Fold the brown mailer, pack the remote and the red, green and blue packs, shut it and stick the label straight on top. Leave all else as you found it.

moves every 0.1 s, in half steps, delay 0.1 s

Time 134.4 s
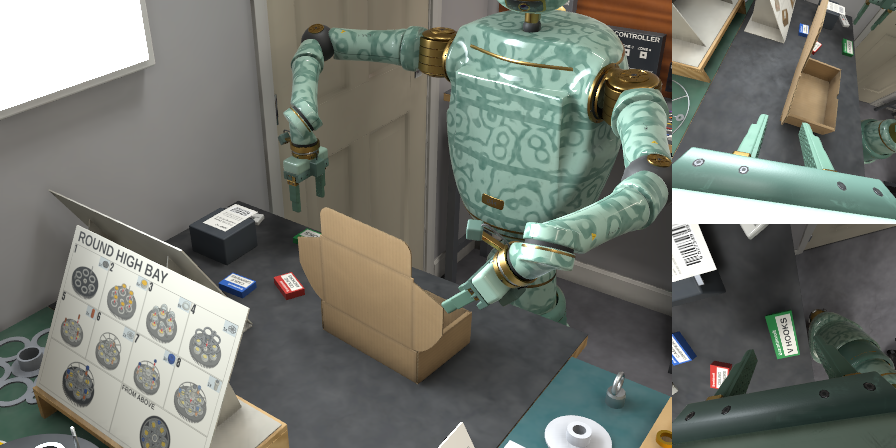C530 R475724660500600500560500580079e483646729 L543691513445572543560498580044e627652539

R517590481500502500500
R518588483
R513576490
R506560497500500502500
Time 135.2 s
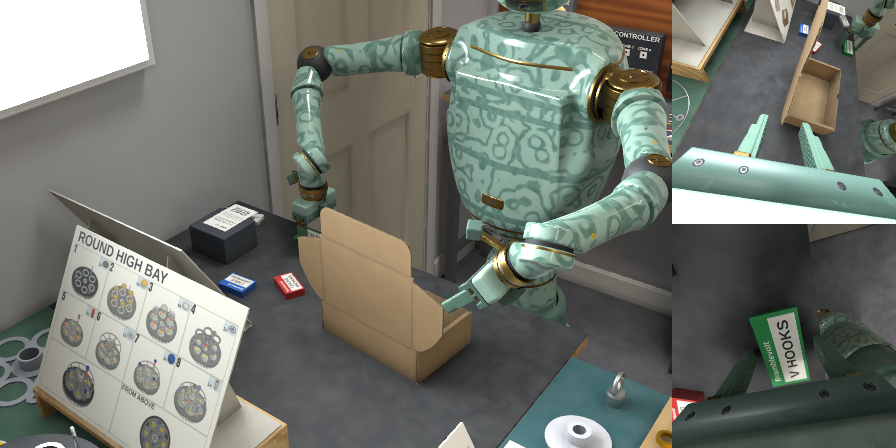C530 R479749656500600500561500579079e480656718 L543691513445572543560498580044e627652539

hold
R500500502500500500467
hold
hold
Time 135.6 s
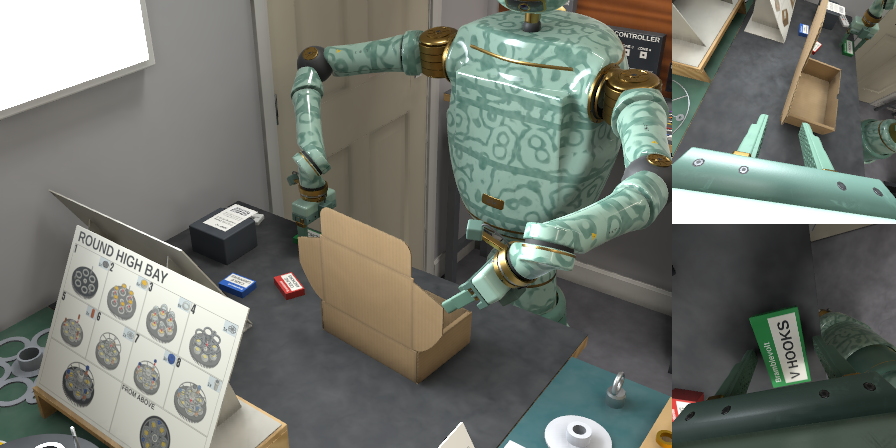C530 R479750656500600500561500579064e480656718 L543691513445571543560498580044e627652539

R502498500
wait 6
R500496500
hold
hold
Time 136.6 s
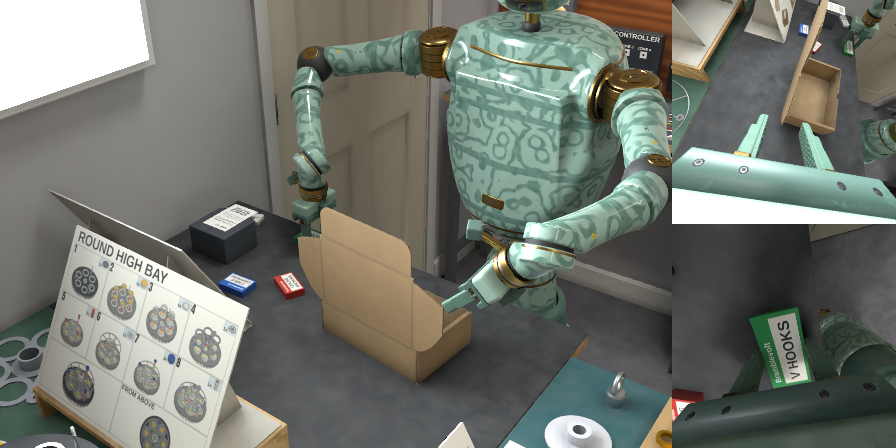C530 R479749656500600500561500579054e480656718 L543691513445572543560498580044e627652539

hold
R502454498500498500500
R505410493500496500500
R511392478500490500500
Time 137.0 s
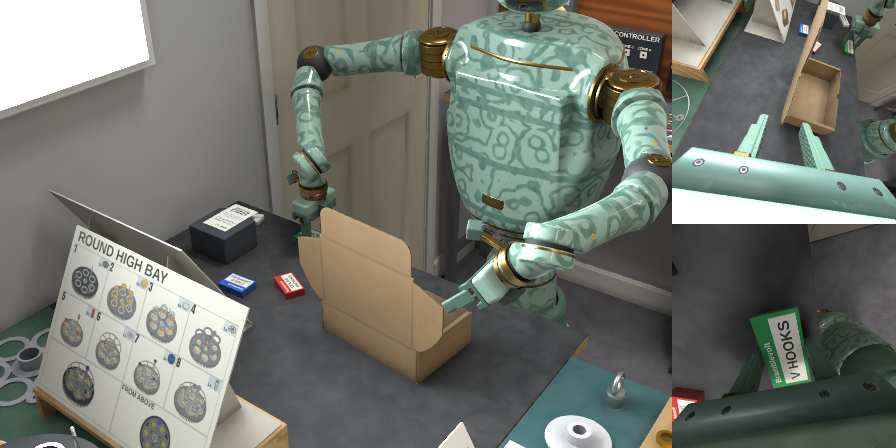C530 R479746655500600500561500579054e480655719 L543691513445572543560498580044e627652539

R517404465500482498500e494456489
R523422442500472498500e489462457
R530444422502462500500e487478429
R538466407502454500500e488488409
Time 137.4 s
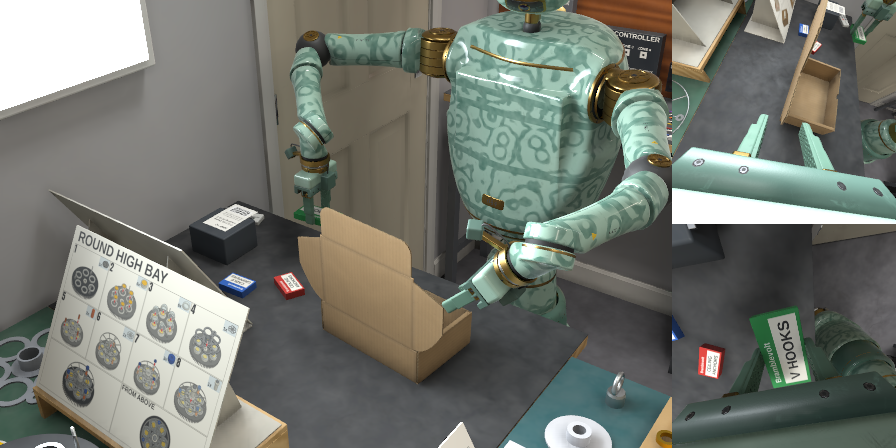C530 R482727648500600499551501586054e480647717 L543691513445572543560498580044e627653539

R539484401500452500500
R540492396498450500500
R542496396498448500500
R542498396498448500500
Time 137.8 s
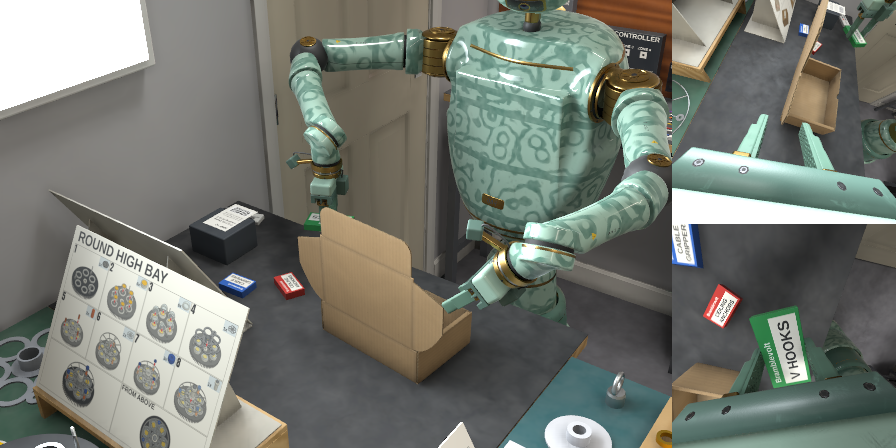C530 R490722628500600501519499598054e478646697 L543691513445572543560498580044e627652539

R542498396498448500500
R542498396498448500500
R542500396500448500500
R542498394498448500500
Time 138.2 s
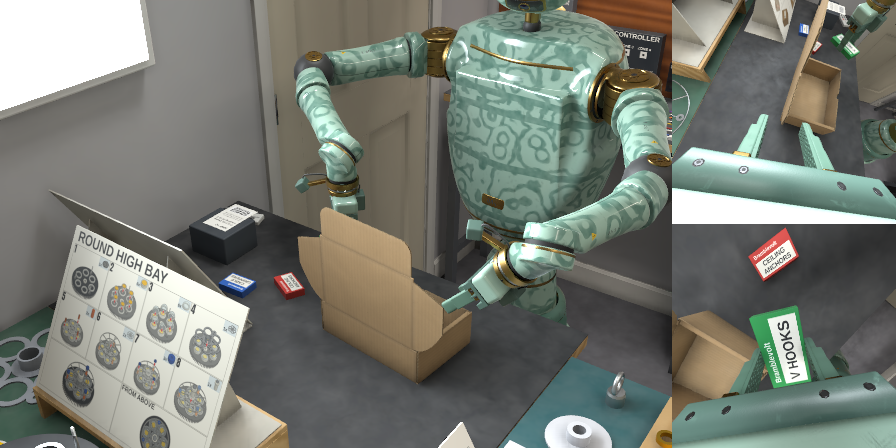C530 R499722607500600501482499598054e482648675 L543691513445572543560498580044e627652539

R542500394498448500500
R542500396498448500500
R539504403498452500500
R533518416498458500500
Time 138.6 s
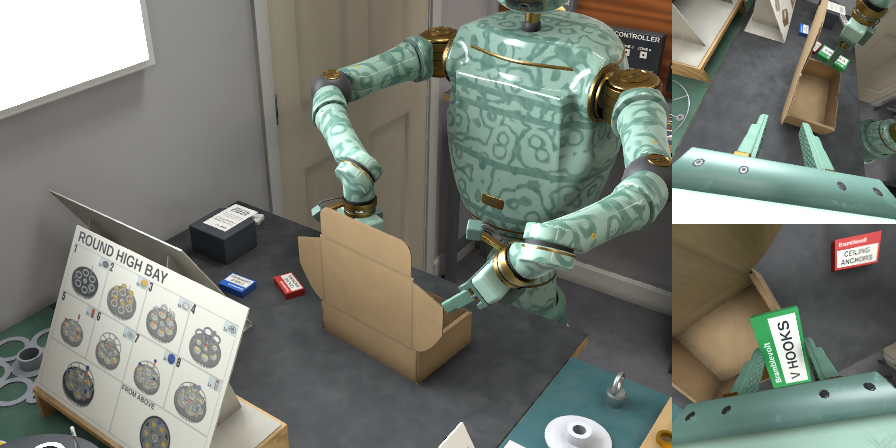C530 R508722585500600501447499585054e493652654 L543691513445572543560498580044e627652539

R526538435498468500500
R514564459498480500500
R505582479498490502500
R499596494498496502500
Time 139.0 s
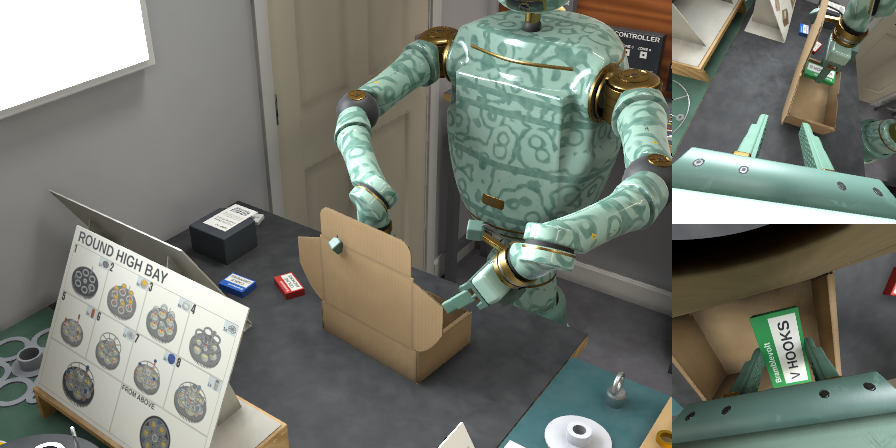C530 R514730571501600501428500570054e507660641 L544691513445572543560498580044e627652539

R498594500
R496564503
R496528503498500502510
hold
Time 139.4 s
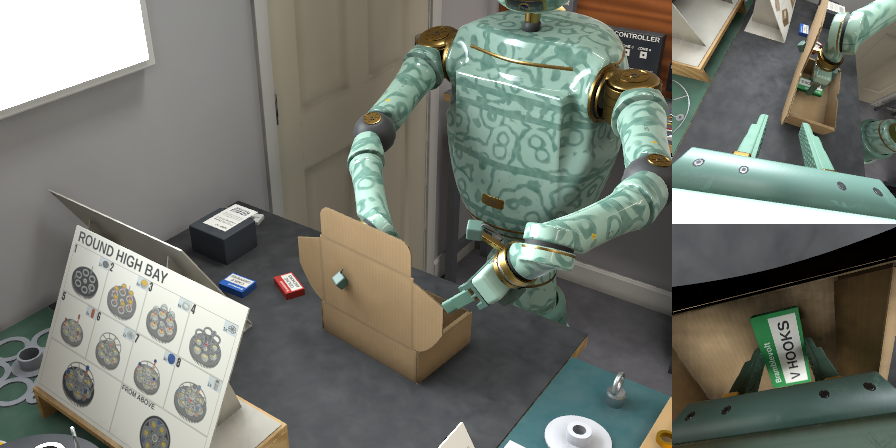C530 R514747570500600501427500568054e515670639 L543691513445572543560498580044e627652539

R498502502
hold
hold
hold
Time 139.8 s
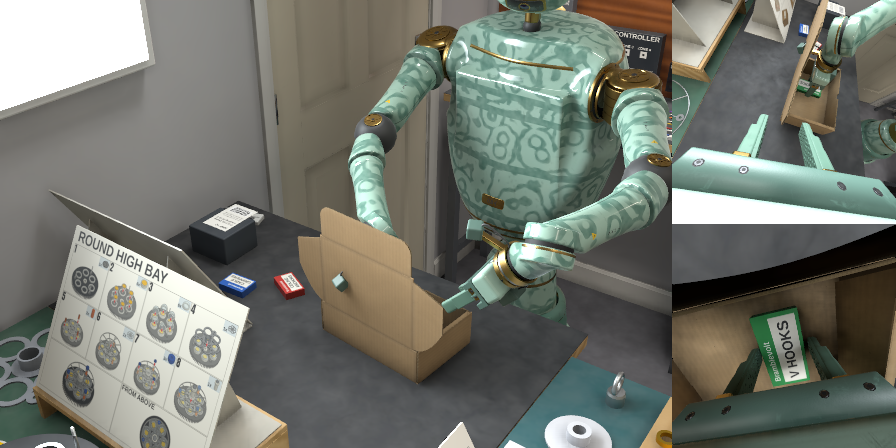C530 R514748570500600500427500568064e515671639 L543691513445571543560498580044e627652539

R500454502
R498408502e455446511
R495390507500502500500e450432516
R491402518500506498500e453440522
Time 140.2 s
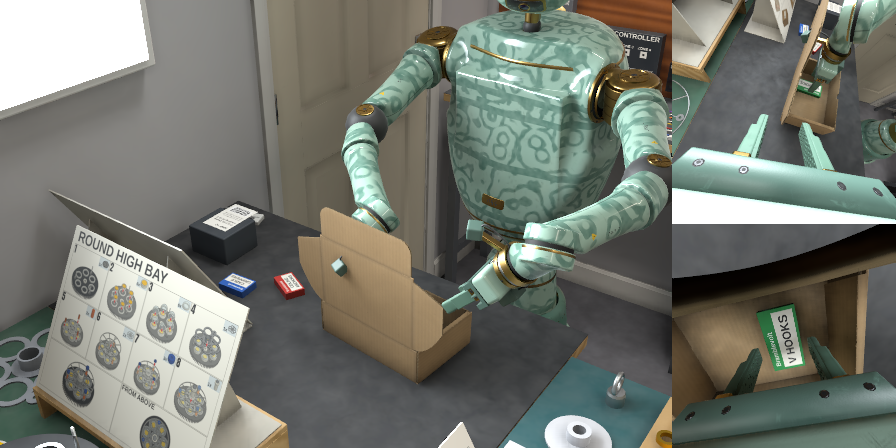C530 R513737570499600500427500568064e511666640 L543691513445571543560498580044e627652539

R481424535500510498500
R468448554500514498500
R455472576500520498500
R448488591500526500493
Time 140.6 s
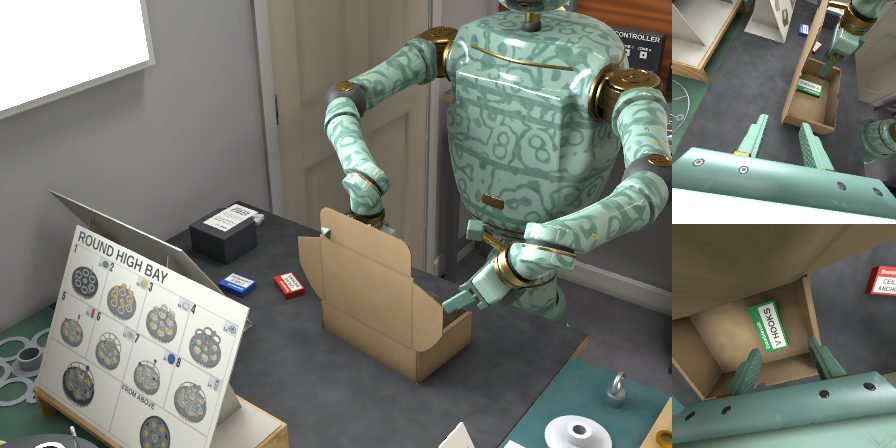C530 R510724576500600499431501573064e499656648 L544691513445571543560498580044e627652539

R443496600500528500500
R443498600500528498500
R443500600500528498500
R443500600500528498500
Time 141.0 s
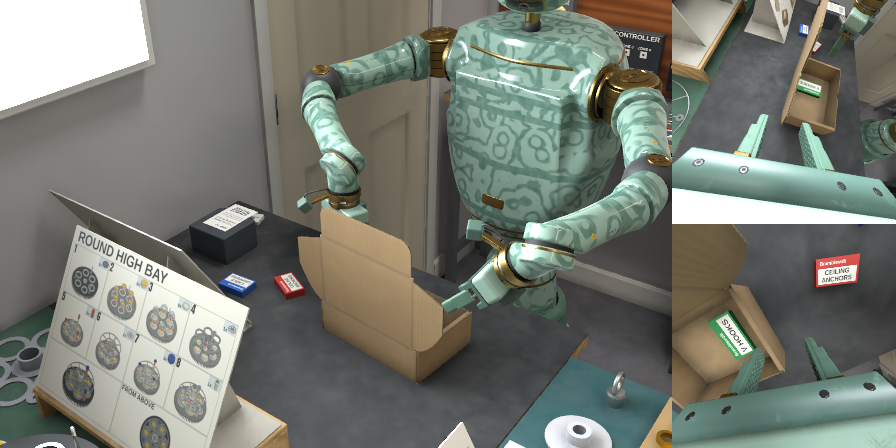C530 R497722598500600497448502585057e486652667 L543691513445571543560498580044e627652539

R443500600500528498500
R443500600500528498500
R443500602500528500500
R443500600500528500500
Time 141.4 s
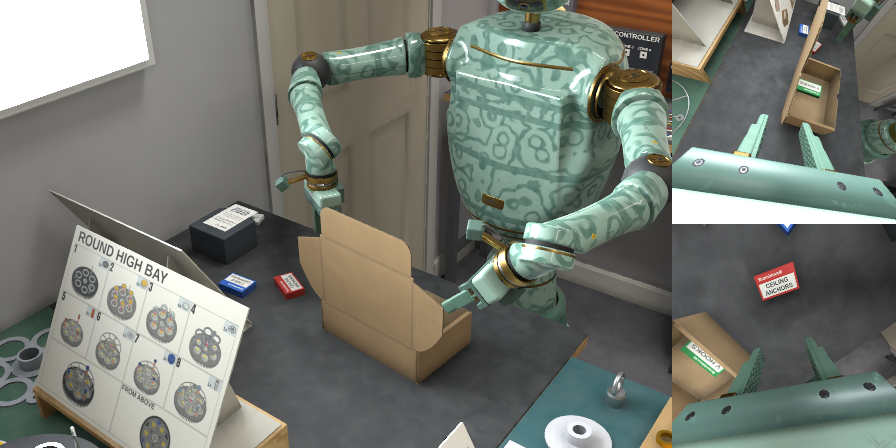C530 R485722618500600496466504594057e479651688 L543691513445571543560498580044e627652539

R443500600500528498500
R443500600500528498500
R443498600500526500500
R445498598500526500500
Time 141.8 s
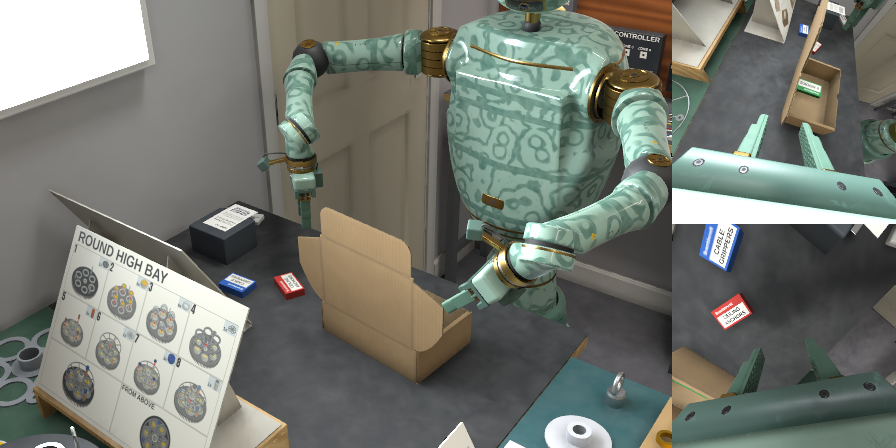C530 R473722638500600495485505599057e478650709 L543691513445571543560498580044e627652539

R444500596500528500500
R444500596500528500500
R443500598500528500500
R443500598498526498500
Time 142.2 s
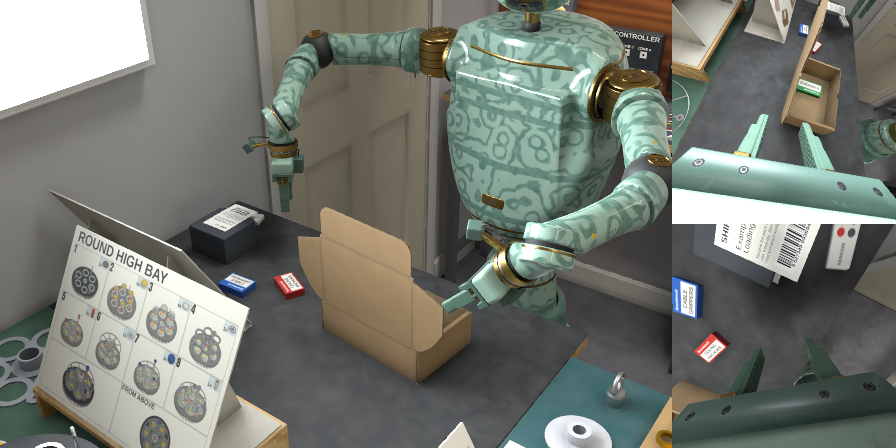C530 R462722656499600495502505600057e482650727 L543691513445571543560498580044e627652539

R445500598498526498500
R444502594498526500500
R444514584500524500500
R444528570500518500500
